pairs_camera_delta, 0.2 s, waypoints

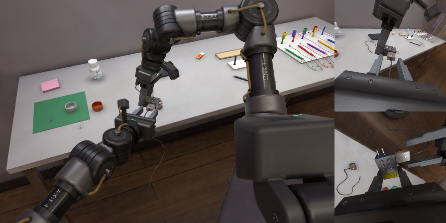R -77 -39 847, -22 83 51, -33 43 -84, 39. L -62 1 794, 31 -42 85, 95 20 -25, 40. Camera 690, -3 -74 -67

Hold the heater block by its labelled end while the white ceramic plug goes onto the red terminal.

R: position x=+26 y=-55 z=+13 rotation rx=+2.7 ry=-9.3 rz=-7.5 grip=-39 | L: position x=-10 y=+14 z=-31 rotation rx=+0.0 ry=+0.6 rz=+0.1 grip=+9
